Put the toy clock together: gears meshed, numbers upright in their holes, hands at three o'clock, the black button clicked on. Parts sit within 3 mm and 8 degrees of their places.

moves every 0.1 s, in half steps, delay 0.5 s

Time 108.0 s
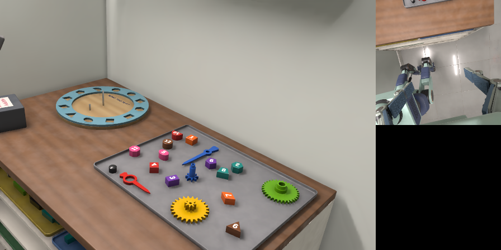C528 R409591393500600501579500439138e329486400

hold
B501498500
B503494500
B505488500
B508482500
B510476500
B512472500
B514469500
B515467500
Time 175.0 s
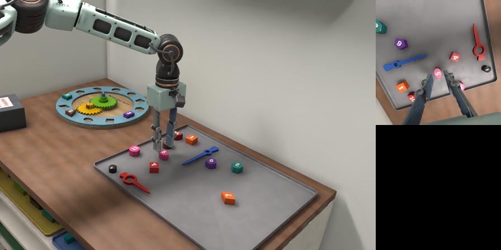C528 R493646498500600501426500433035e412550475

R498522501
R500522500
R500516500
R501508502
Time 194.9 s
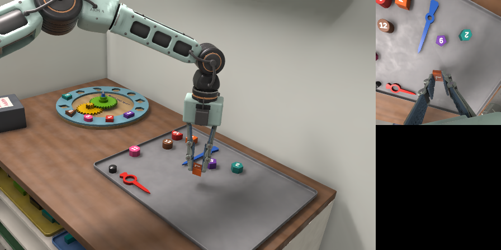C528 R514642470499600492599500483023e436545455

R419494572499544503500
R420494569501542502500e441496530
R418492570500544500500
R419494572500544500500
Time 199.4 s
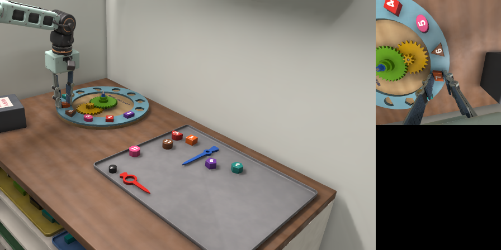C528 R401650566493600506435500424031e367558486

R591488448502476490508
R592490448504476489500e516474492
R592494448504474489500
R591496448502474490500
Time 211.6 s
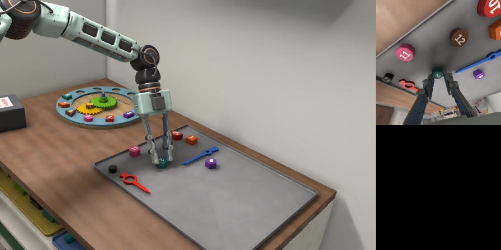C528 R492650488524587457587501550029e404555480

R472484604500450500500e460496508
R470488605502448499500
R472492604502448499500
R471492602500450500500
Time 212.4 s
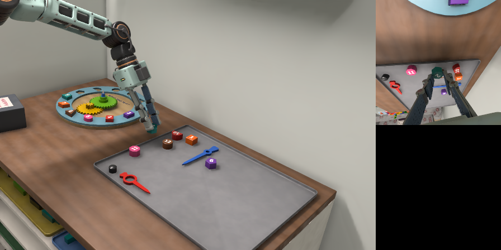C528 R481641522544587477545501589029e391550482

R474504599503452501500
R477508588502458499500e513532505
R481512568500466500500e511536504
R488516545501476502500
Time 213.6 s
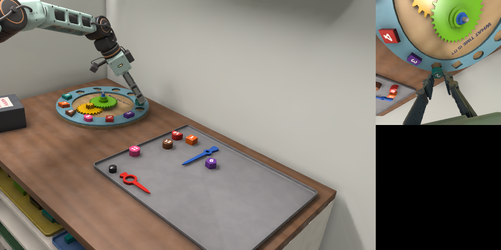C528 R467643570547587516466500594029e393560484

R500512500
R500512500
R500508500
hold
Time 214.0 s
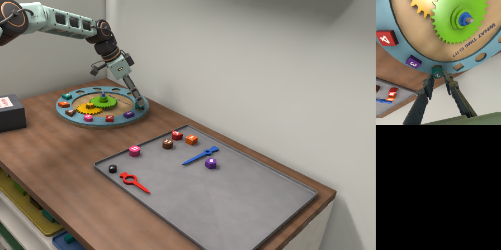C528 R467647570547587516467501594029e394563484

hold
hold
hold
hold
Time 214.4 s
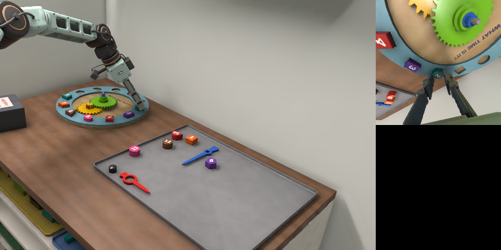C528 R467649570547587516467500594029e394564484

hold
R500502500500500500510
R500502500500500500508
hold
R500500500
R499488498
R499470498500502500500
R501460479504508509500
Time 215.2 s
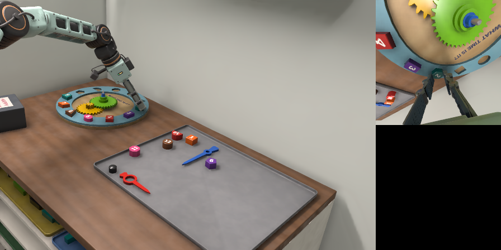C528 R467650570547587516467500594033e394564484

R505462445512518525500
R508470414518526538500
R505480398519530544500
R505490394516534548504
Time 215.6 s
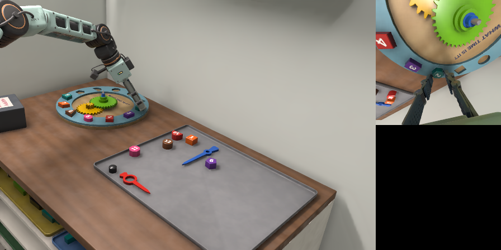C528 R467648570547587516467500594037e393563484

R506494391514536549500e566434438
R507500393510536550500
R506504391507538552500
R507506393504536551500
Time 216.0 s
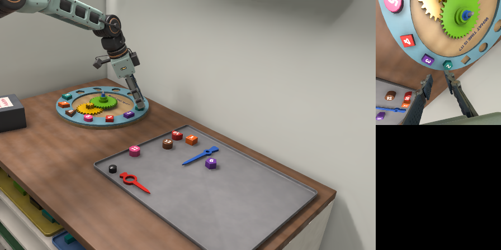C528 R468641556531593519483486597037e396546479

R507508393502534552500
R508512395500534551500
R508518404496532548500
R504520420495526542500
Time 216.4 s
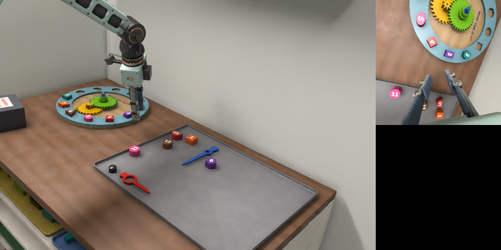C528 R470639533502597524517476595041e410529465

R505522445496516529500e541532483
R503518468497508517500e522524494
R500510487
hold
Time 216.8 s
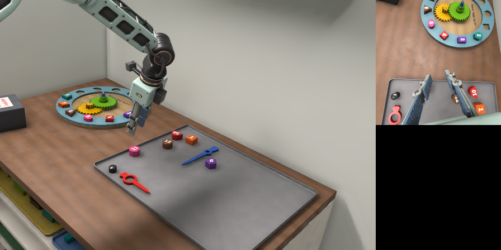C528 R471641510473592529549487586041e425527453

hold
hold
R500510500500502500500
R500518500
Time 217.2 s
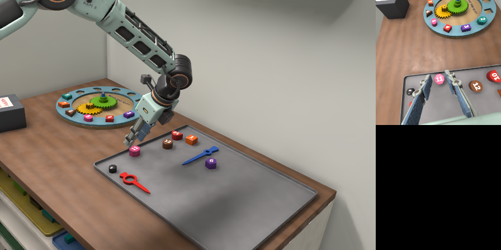C528 R472645500460586531560500580041e435533448

R500524500
R501522502
R501516502
R500508500
hold
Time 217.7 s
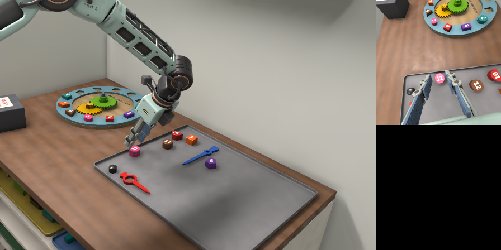C528 R472646499460586531560500580041e435534448

R500500500
R500500500500500500460
hold
hold
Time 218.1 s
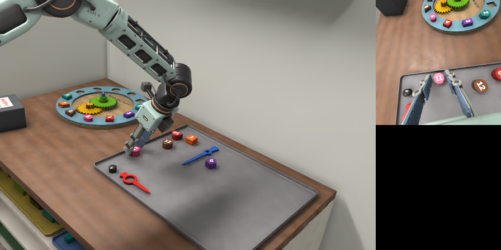C528 R472651500460586531560500580041e437537448

hold
hold
hold
hold
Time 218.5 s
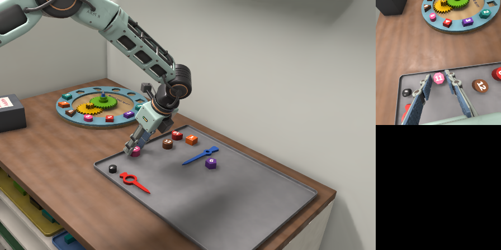C528 R472651500460586531560500580038e437537448

hold
R500488500
R500474500
R500462500
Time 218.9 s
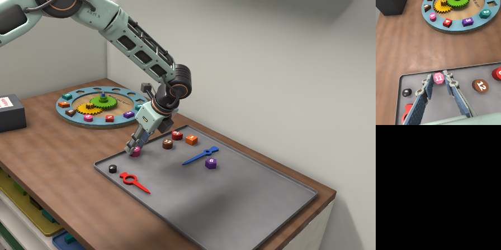C528 R472651500460586531560500580031e437537448

R500456500
R500460500
R500468500
R500484500
hold
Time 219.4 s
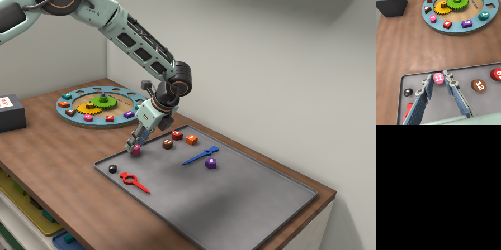C528 R472648500460586531560500580031e436535448

R500500500
hold
hold
hold
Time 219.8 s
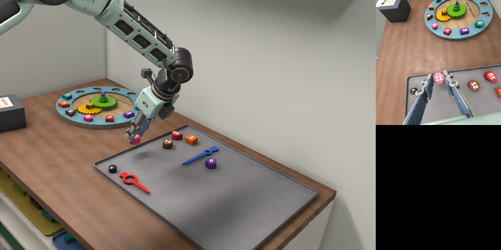C528 R472640500460586531560500580031e434530446

B500501500
B500505500
B501510500
B502515500
B502520500
B502524500
B503528500
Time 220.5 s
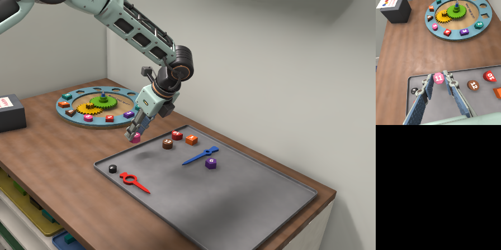C528 R472639500460586531560500580031e434530446

B504531500
B504533500
B504534500
B503536500
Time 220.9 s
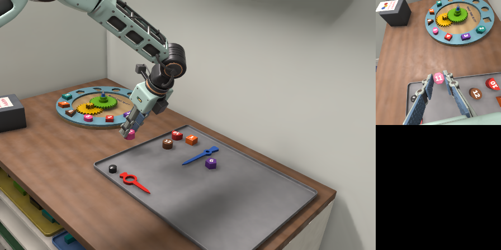C528 R467639505460586531560500580031e429530450

B503536500
B504535500
B504534500
B503532500
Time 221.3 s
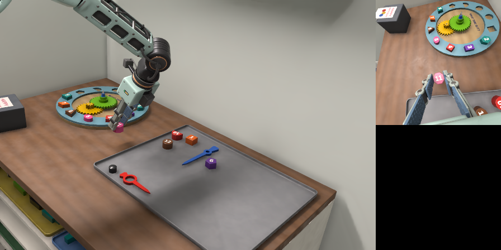C528 R456639515460586531560500580031e420530460

B503529500
B503526500
B503522500
B502517500
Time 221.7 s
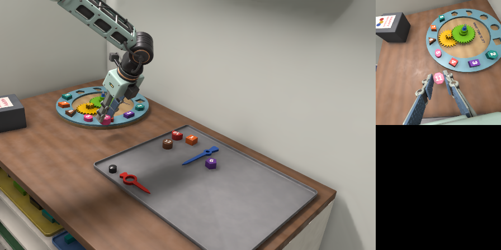C528 R445639526460586531560500580031e408530471

B501512500
B501508500
hold
hold
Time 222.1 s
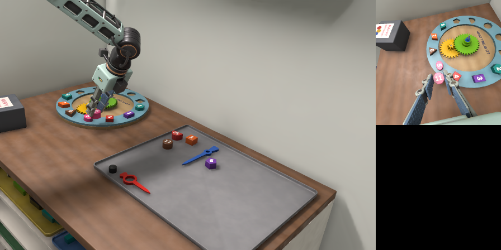C528 R435639535460586531560500580031e397530482

hold
hold
hold
R500482504500504500500
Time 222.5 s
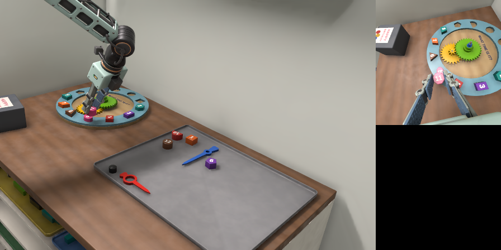C528 R432639538460586531560500580031e394530484

R502464514500510500500
R505456539500526500500
R507462567500542500500
R509472584500554500500
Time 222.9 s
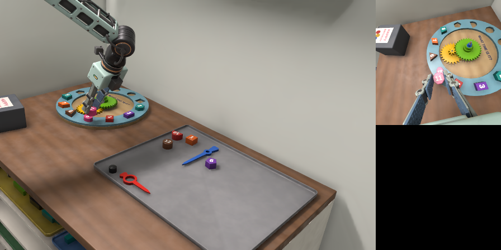C528 R433639538460586531560500580031e394530484

R510480591500560500500
R511486594500562500500
R511492594499562498500e453494540
R510498592499562498500e449502546
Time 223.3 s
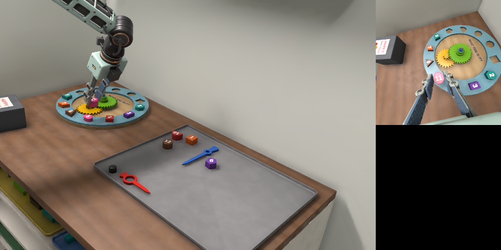C528 R433631547466586538575500567031e390525485

R509502595501562497500e447512552
R511508594501562497500
R512512596500564500500
R512520596500562500500
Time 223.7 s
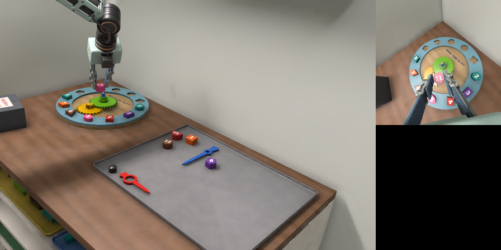C528 R435628564483587547595501532031e384523489

R512528596501562497500
R511538588501556497500
R507546576501548497500
R505550548503530496500
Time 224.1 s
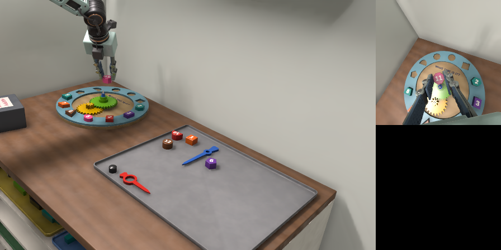C528 R437628585506587549599502485031e373526500

R501544526503514496500
R502524508502506499500
R501510502
hold
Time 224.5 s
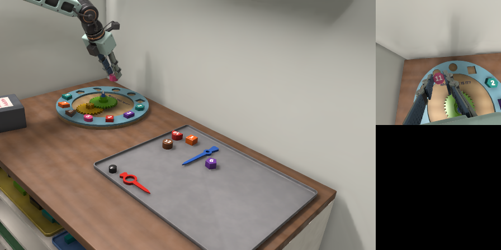C528 R439635605526588541583502444031e362544515

hold
hold
hold
R501500497
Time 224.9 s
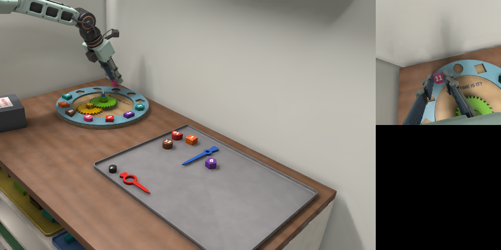C528 R439643610531587539576502435031e361557520

R502498499
hold
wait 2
R501516502
R502528504497502499500
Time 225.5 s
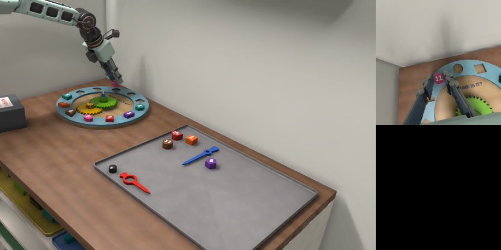C528 R440643610531587539576502435031e361558520

R501528502
R498516501
R498512501
R500514500
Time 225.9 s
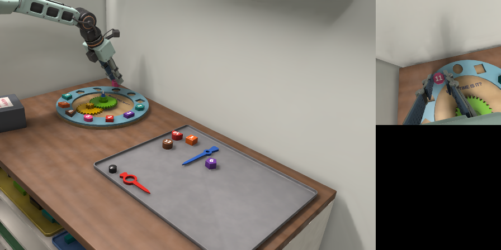C528 R440643610531587539576502435031e361558520

hold
hold
hold
R500502500500500500510
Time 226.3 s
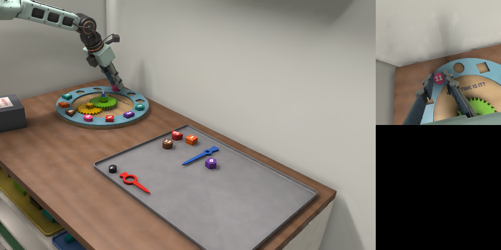C528 R440648610532587538576501435031e362562520

R500502500500500500508
hold
hold
R501488502
R501470502
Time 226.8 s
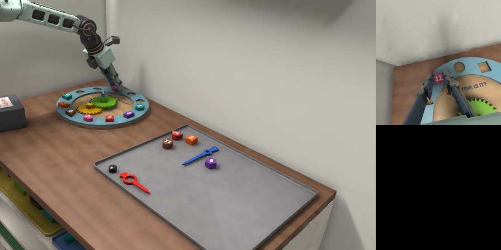C528 R440649610532587537576501435031e362563520

R511460486
R528462460e498458492
R546472438499500503500
R555482425
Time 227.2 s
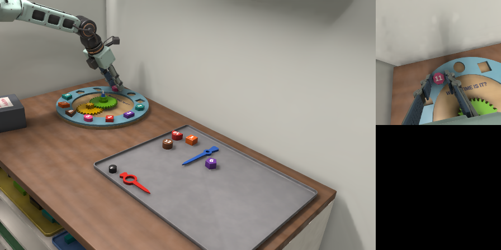C528 R440649610532587537576501435039e362563520

R561490418498502501508
R563494417496502502500
R561496418
R564498415e538478473
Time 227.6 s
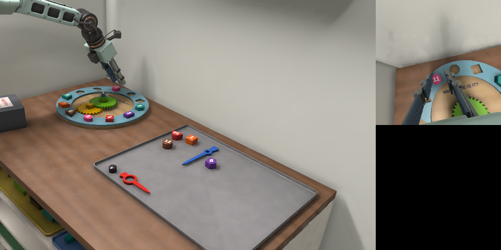C528 R443642606532587538576501435039e362556519

R562500416496500502500
R563502417
R563502417499502503500
R562504416499502503500
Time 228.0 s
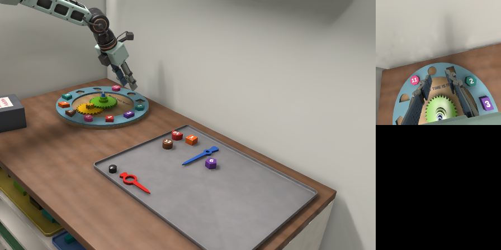C528 R456639589531588537575501434047e369547514

R563506417
R562506420496500502500e543510469
R563506417496502502500e543514469
R563510417e547516464
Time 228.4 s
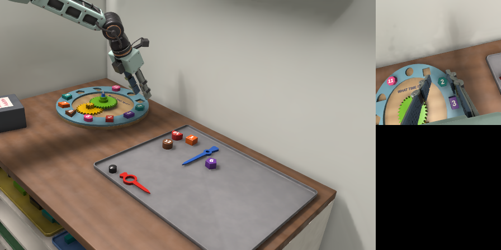C528 R472639569530589535575501434047e381542505

R561512418498502501500
R555512425
R543516442498500501500
R533518458
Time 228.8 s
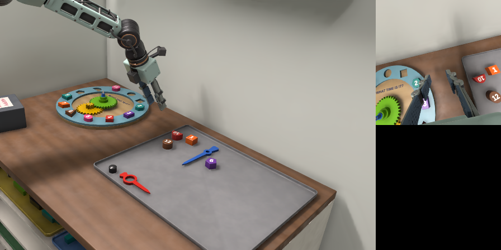C528 R485640553529590534575501433047e389543499

R519516475
R508506489
hold
hold
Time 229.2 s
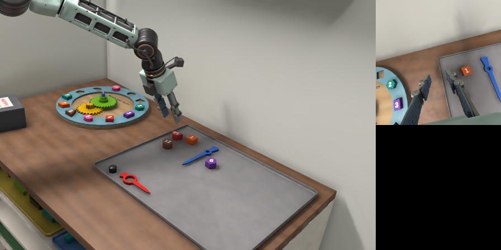C528 R498642535528590532574501433047e399547491

hold
R498508501
R497516499500502500500
R497522499
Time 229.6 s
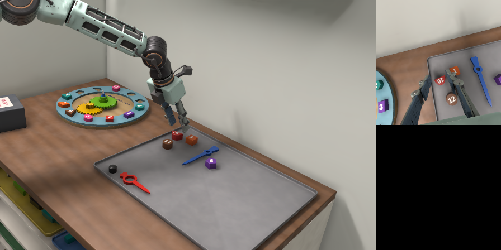C528 R503645529528591532574501433047e403550487

R500522500
R500516500
R500508500
hold
hold
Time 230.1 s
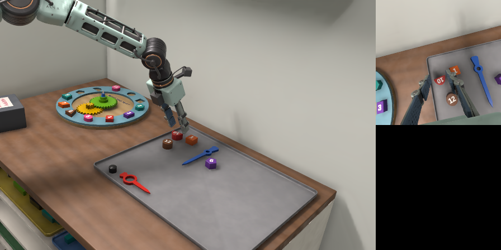C528 R502648529528591531573500432047e403551488

R501500502500500500460
R501500502500500500460
R500500500500500500460
R499500498500500500463
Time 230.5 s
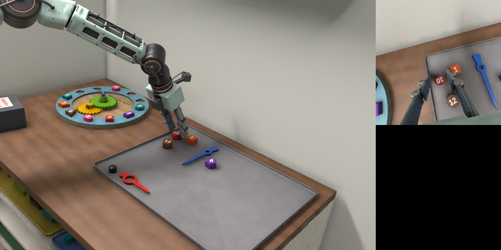C528 R502651529528591531573500432047e404552488

hold
hold
hold
hold
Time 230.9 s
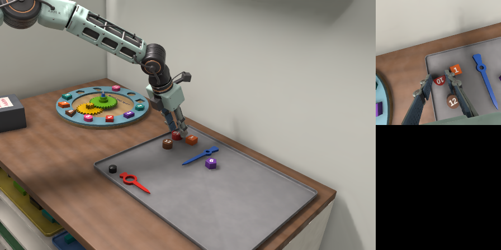C528 R503651529528591531573500432037e404553488

R499480498500498500500
R495462494500492500500
R481456474500472500500
R468466455501454502500e509454458
R460474444501442502500e515462451
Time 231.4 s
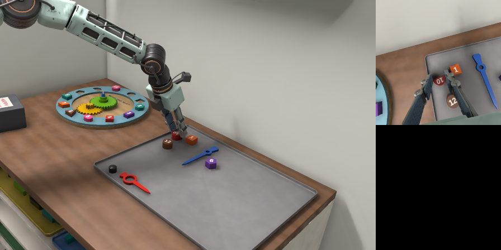C528 R502651529529591531573500432036e404552488

R456482439501436502500
R455488437499436503500
R457494436499436503500
R455498437501436502500
